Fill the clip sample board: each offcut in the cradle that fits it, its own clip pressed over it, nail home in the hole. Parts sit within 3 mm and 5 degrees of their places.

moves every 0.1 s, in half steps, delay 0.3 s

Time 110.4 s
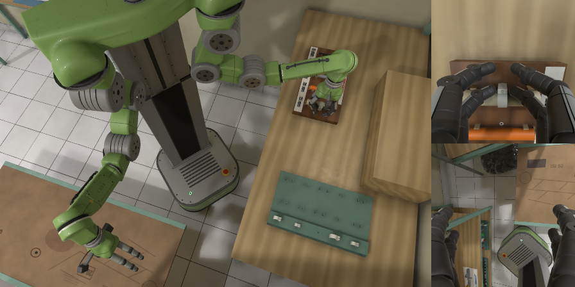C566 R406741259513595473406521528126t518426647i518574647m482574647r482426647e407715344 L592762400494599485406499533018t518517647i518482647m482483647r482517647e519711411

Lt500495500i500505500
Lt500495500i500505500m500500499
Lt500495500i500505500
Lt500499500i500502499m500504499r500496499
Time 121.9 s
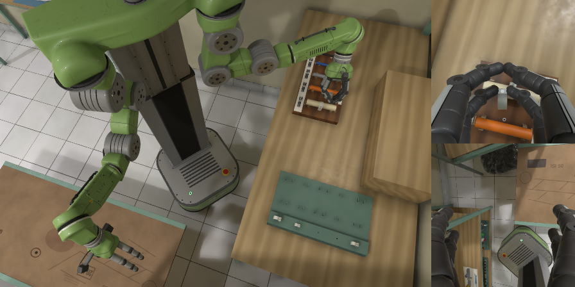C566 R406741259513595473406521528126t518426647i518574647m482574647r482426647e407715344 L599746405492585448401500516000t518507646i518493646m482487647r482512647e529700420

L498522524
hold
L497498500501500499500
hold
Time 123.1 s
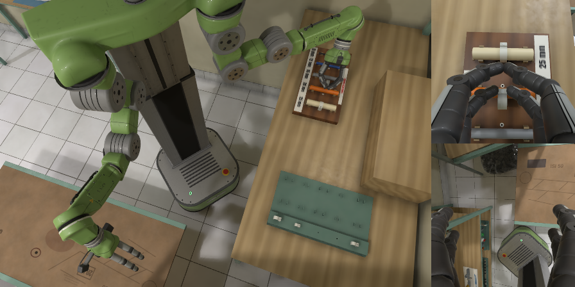C566 R406741259513595473406521528126t518426647i518574647m482574647r482426647e407715344 L600752423481582446406500533000t518507646i518493646m482487647r482512647e540697429

L494510494500502500500
L492522489
L493530490500502500500
L496530496
L499524499
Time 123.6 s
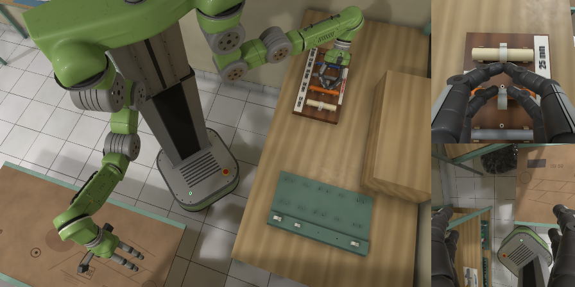C566 R406741259513595473406521528126t518426647i518574647m482574647r482426647e407715344 L600752422481582446406500534000t518507646i518493646m482487647r482512647e539698429

L499518501
L499512501
L499508501
L497504500
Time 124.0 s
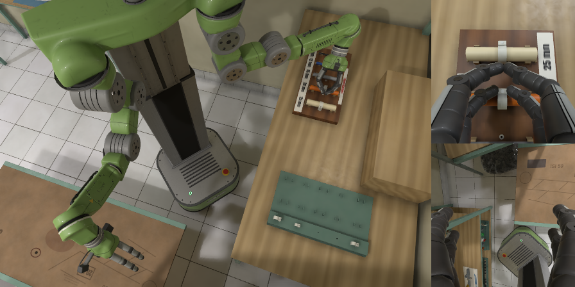C566 R406741259513595473406521528126t518426647i518574647m482574647r482426647e407715344 L599758421480582446406500534000t518507646i518493646m482487647r482512647e539702428

hold
hold
hold
Lt500499500i500502499m500506498r500494498
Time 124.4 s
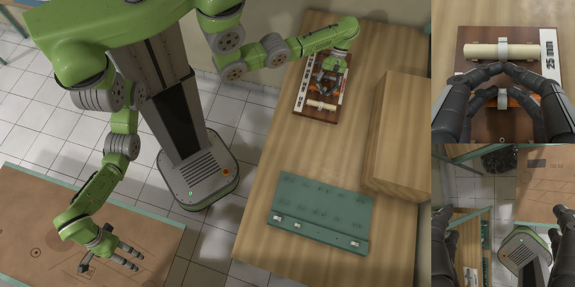C566 R406741259513595473406521528126t518426647i518574647m482574647r482426647e407715344 L599761421480582446406500534000t518507646i518493646m482487647r482512647e539703428

Lt500504500i500496500m500501499r500499499
Lt500510501i500490501m500496500r500505500
Lt500512501i500488501m500494500r500507500
Lm500494500r500507500
Lt500504500m500496500r500504500
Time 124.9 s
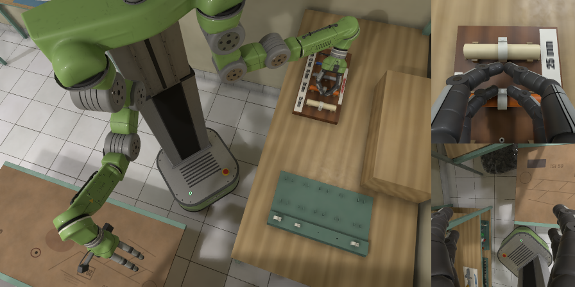C566 R406741259513595473406521528126t518426647i518574647m482574647r482426647e407715344 L599761421480582446406500534001t518509646i518492646m482486647r482513647e539703428

Lm500499500
hold
L497494500501500499500
L497484500504500499500
L497482500510500496500
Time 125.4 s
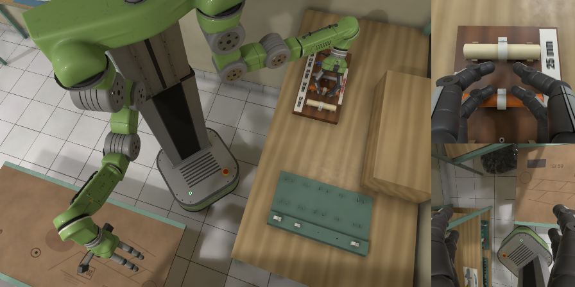C566 R406741259513595473406521528126t518426647i518574647m482574647r482426647e407715344 L599761421480582446406500534021t518519647i518481647m482481647r482519647e539703428

L497488497519500493500
L496496493526500492500
L496498493531500489500
L494498494534498487500
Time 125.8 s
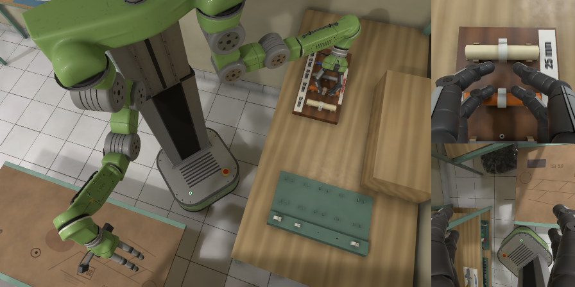C566 R406741259513595473406521528126t518426647i518574647m482574647r482426647e407715344 L599759421482584449406500534022t518519647i518481647m482481647r482519647e538703427

L494498494534498487500
L497498494531500489500
L497498497523500492500
L499498499514500495500
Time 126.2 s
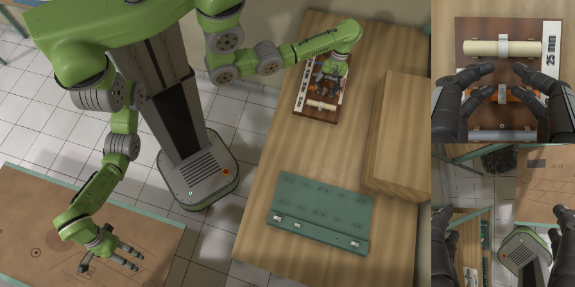C566 R406741259513595473406521528126t518426647i518574647m482574647r482426647e407715344 L599759420487593465406500534022t518519647i518481647m482481647r482519647e532707421

hold
hold
hold
Lt500494500i500506500m500506500r500494500
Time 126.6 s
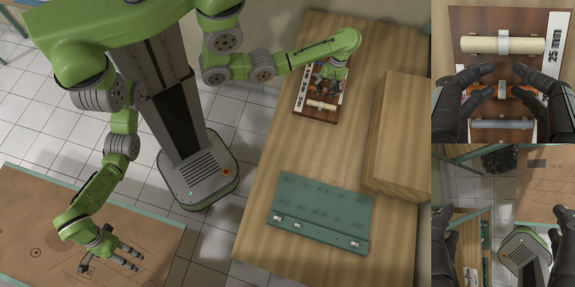C566 R406741259513595473406521528126t518426647i518574647m482574647r482426647e407715344 L599758420495599484406500533022t518519647i518481647m482481647r482519647e527710417

hold
Lt500494500m500506500r500494500
Lt500494500i500506500m500506500r500494500
Lt500495500i500506500m500506500r500494500
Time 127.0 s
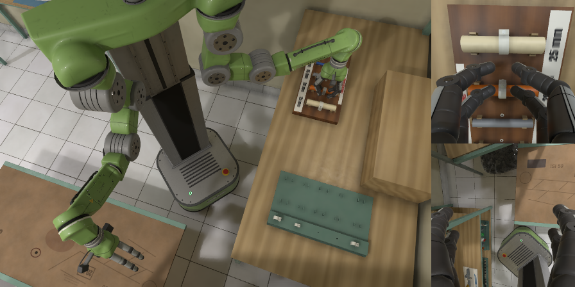C566 R406741259513595473406521528126t518426647i518574647m482574647r482426647e407715344 L599759420495599485406500533017t518516647i518483647m482483647r482517647e527710417

Lt500494500i500506500m500506500r500494500
Lt500494500i500506500m500506500r500493500
Lt500496499i500506498m500506498r500494498
L499502501t500487493i500520490m500519490r500480490
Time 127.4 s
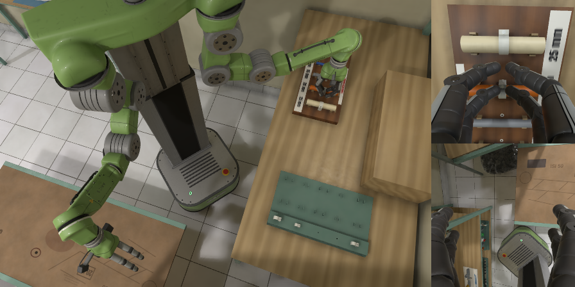C566 R406741259513595473406521528126t518426647i518574647m482574647r482426647e407715344 L599759420495599485406500533003t518509647i518490647m482490647r482510647e527710417

L499508501t500483491i500525486m500524486r500476486
L497512503t500490496i500514494m500514494r500486494
L499514501t500497499i500505498m500505498r500495498
L499510501t500498499
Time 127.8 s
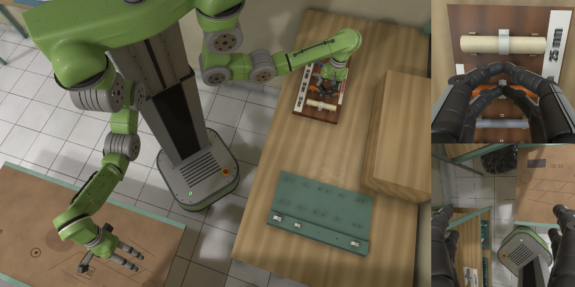C566 R406741259513595473406521528126t518426647i518574647m482574647r482426647e407715344 L599759420495599485406500533000t518505646i518494646m482494646r482505646e527710417

Lt500498498i500505498m500505498r500496498
Lm500504498
Lr500496498
Lr500496498
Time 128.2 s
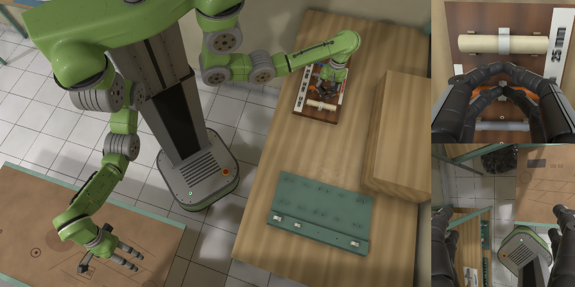C566 R406741259513595473406521528126t518426647i518574647m482574647r482426647e407715344 L599760420495599485406500533000t518506647i518493647m482494646r482506646e527711417

hold
Li500504498m500503499r500497499
L499508501
L499514501500498503500t500497499
L497518503r500497499
L497522503m500502499
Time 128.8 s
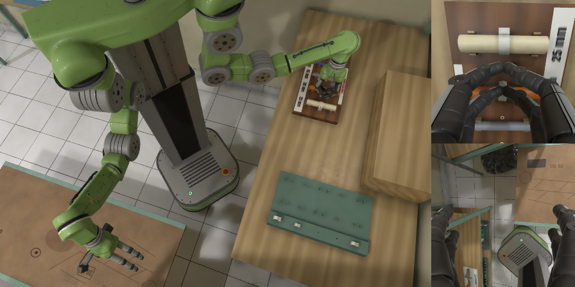C566 R406741259513595473406521528126t518426647i518574647m482574647r482426647e407715344 L599761420495599485406501533000t518506646i518494647m482494646r482506646e527712417

L497526503499498501500r500498499
L497530503
L497530503
Lt500498498
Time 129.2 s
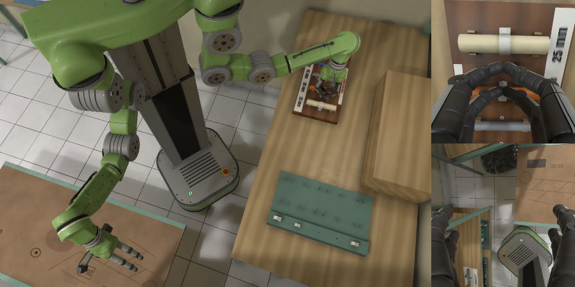C566 R405742259514595473406521528126t518426647i518574647m482574647r482426647e407715344 L599761420496599486405500533000t518506646i518494647m482494645r482506645e527712417

L498524504
L498514504m500501500
L498504504
L497494503497502503500
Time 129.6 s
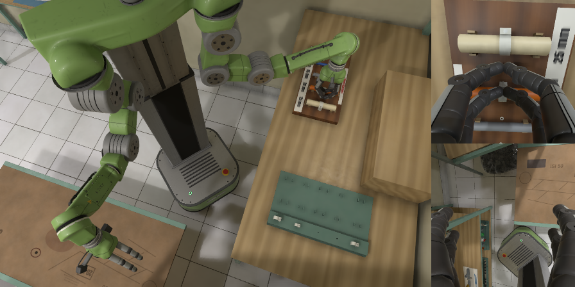C566 R405742259514595473406521528126t518426647i518574647m482574647r482426647e407715344 L599761419497599487405501532000t518506646i518494647m482494644r482507644e527713417

L497490503t500497499r500498500
hold
hold
Lt500500501i500499501m500497502r500503502
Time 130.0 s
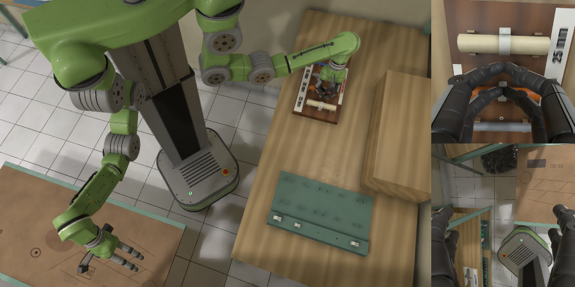C566 R406741259513595473406521528126t518426647i518574647m482574647r482426647e407715344 L599761420495599486405500532000t518507646i518494646m482493645r482506645e527712417

hold
Lr500502501
Lt500506499i500494499m500495500r500506500
Lt500511500i500489500m500490500r500510500
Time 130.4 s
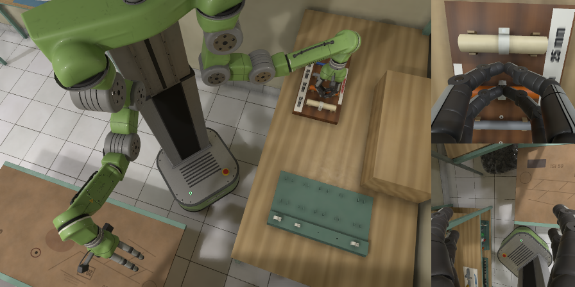C566 R406741259513595473406521528126t518426647i518574647m482574647r482426647e407715344 L599760420495599486405500533000t518507646i518494646m482493645r482507645e527711417

L499498501t500512500i500488500m500489500r500511500
Lm500492500
Lt500503500m500497500r500503500
hold
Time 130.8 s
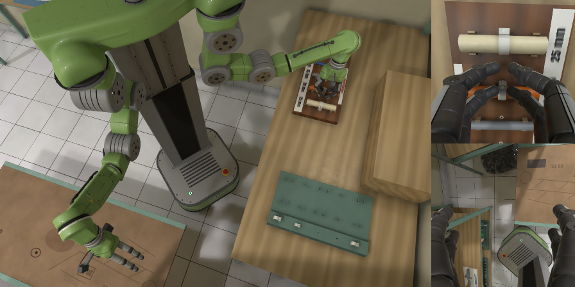C566 R406741259513595473406521528126t518426647i518574647m482574647r482426647e407715344 L599760420495599486406500533012t518515646i518486647m482485646r482515647e527711417

L499500501
L499506501t500499500i500501500m500501500
L497512500
L497514500m500501500r500499500
L497514500
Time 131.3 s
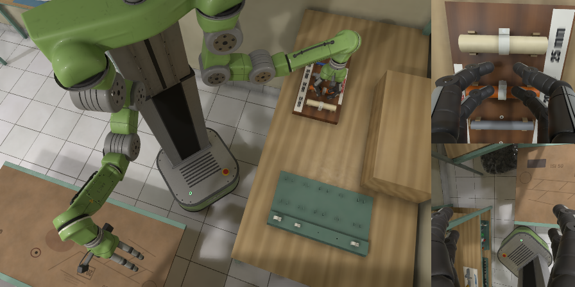C566 R406741259513595473406521528126t518426647i518574647m482574647r482426647e407715344 L599760420495599486406500533023t518520647i518480647m482480646r482520647e527711417

hold
hold
hold
Lt500497500i500504499m500502500r500497500
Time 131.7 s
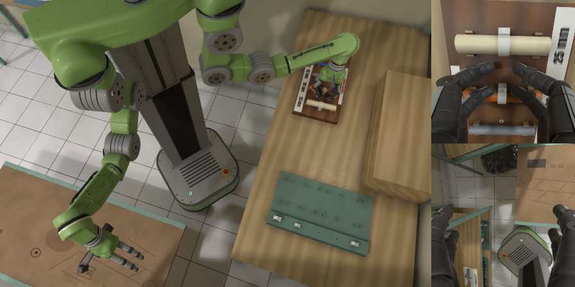C566 R406741259513595473406521528126t518426647i518574647m482574647r482426647e407715344 L599763420495599486406500533021t518519647i518481647m482481646r482519647e527712417

Lt500495500i500506499m500504500r500495500
Lt500495500m500504500
Lt500495500i500505500m500505500r500495500
Lt500495500i500504500m500505500r500495500
Lt500495500i500504500r500495500
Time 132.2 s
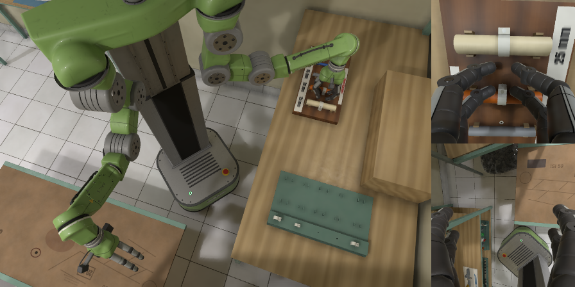C566 R406741259513595473406521528126t518426647i518574647m482574647r482426647e407715344 L599763420495599486406500533016t518516647i518484647m482482646r482517647e527713417

Lt500495500i500505500m500499500r500499500
Lt500495500i500504500m500499500
L499500501t500495500i500505500r500500499
Lt500499500i500501500m500503499r500497499
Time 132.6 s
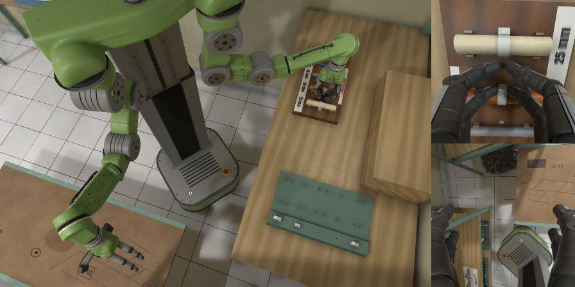C566 R406741259513595473406521528126t518426647i518574647m482574647r482426647e407715344 L599763420495599486406500533005t518510647i518489646m482486647r482513647e527713417

Lt500497498i500506497m500508497r500492497
L499496501t500498498i500504498m500506498r500493498
L499492501t500496498i500506497m500507498r500492497
L499488501t500498499i500503498m500505498r500494498
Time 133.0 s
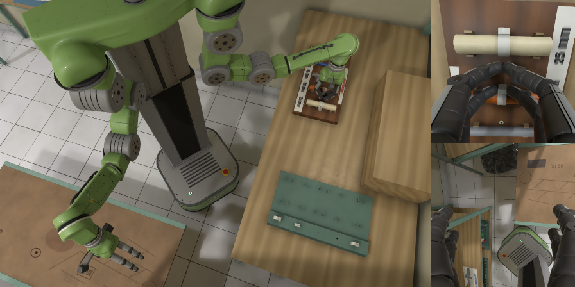C566 R406741259513595473406521528126t518426647i518574647m482574647r482426647e407715344 L599763420495599486406500533000t518506647i518493647m482486647r482512647e527713417

L499486501
L499488501
Lm500503499r500495498
Li500504499
hold
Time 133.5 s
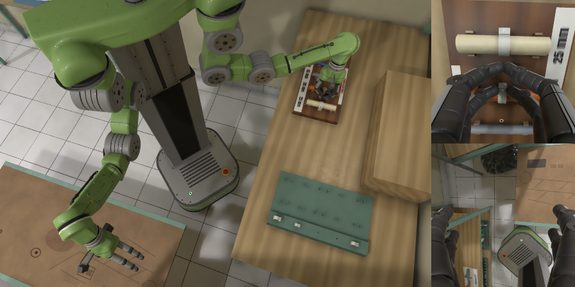C566 R406741259513595473406521528126t518426647i518574647m482574647r482426647e407715344 L599762420495599485405500533000t518506646i518493646m482487646r482512647e527712417

L499494501
L497472500t500501499i500500499m500498500r500501500
L500450494500498500500t500508500i500493500m500494501r500507501
L505452465496486501500t500512501i500488501m500490502r500512502
L510466432491472503500t500511501i500488501
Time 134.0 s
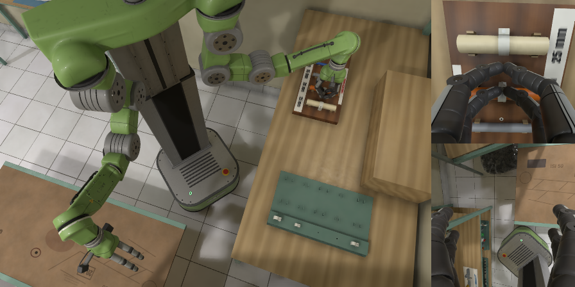C566 R406741259513595473406521528126t518426647i518574647m482574647r482426647e407715344 L599761420495599486406500533000t518506646i518493646m482491645r482508645e527711417

L512478414491466503500
L513484410490464501500r500503500
L513488410490462501500i500499500
L512488411489462500500m500499500
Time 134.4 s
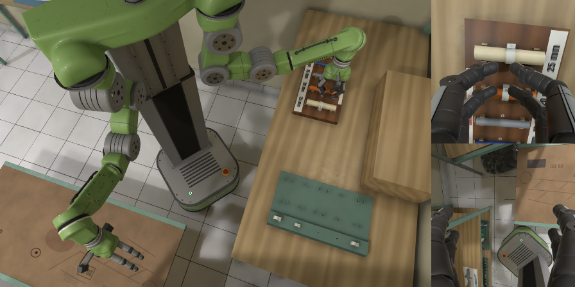C566 R406741259513595473406521528126t518426647i518574647m482574647r482426647e407715344 L600753412496598483403500523017t518517647i518484647m482483646r482517647e527706415

L510488413490462498500
L509490414489462497500
L510490415489462497500
L509490417489462497500
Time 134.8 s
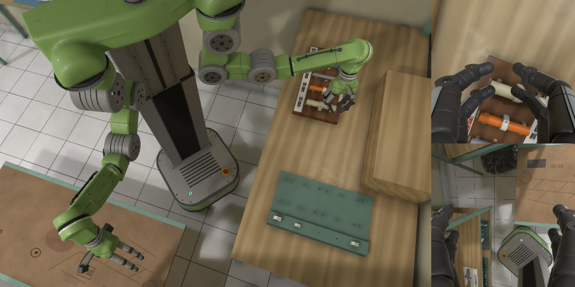C566 R406741259513595473406521528126t518426647i518574647m482574647r482426647e407715344 L603750394500597476400500497022t518519647i518480647m482481647r482519647e527703411

L507492418490464496500
L507494421490464496500
L506494422490462496500
L503496425490462493500
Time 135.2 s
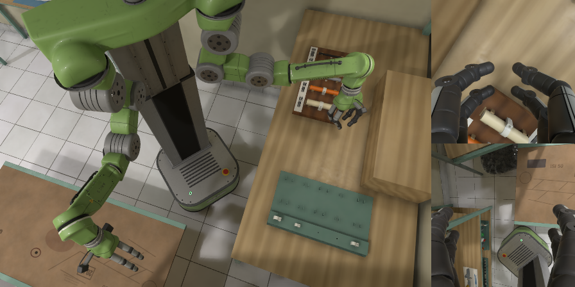C566 R406741259513595473406521528126t518426647i518574647m482574647r482426647e407715344 L606748375509595471405500470022t518519647i518480647m482481647r482519647e526703406

L500496425490462493500
L500496428490462493500
L499498432493462493500
L496500435493464493500
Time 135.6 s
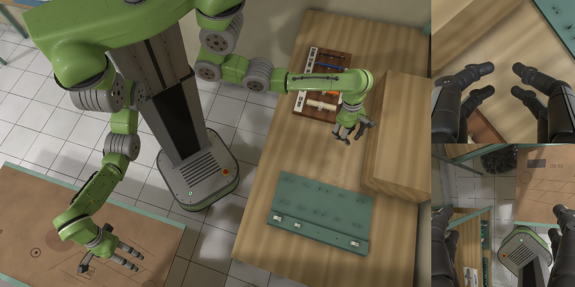C566 R406741259513595473406521528126t518426647i518574647m482574647r482426647e407715345 L608747359520593469416500446022t518519647i518480647m482481647r482519647e523704402

L493500435492464491500
L493502438493462490500
L490502440495462491500
L487502443495462491500
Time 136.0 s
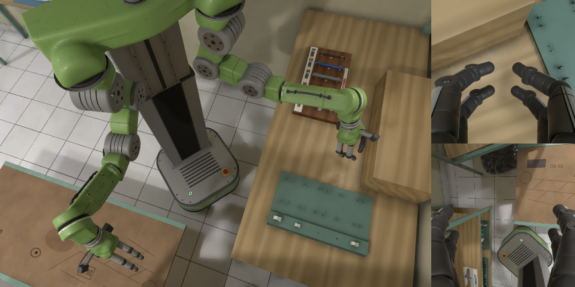C566 R406741259513595473406521528126t518426647i518574647m482574647r482426647e407715345 L608747344532590472433500426022t518519647i518480647m482481647r482520647e521706398

L484504446496464490500
L484504449496464490500
L483504450496462490500
L481506451497464491500
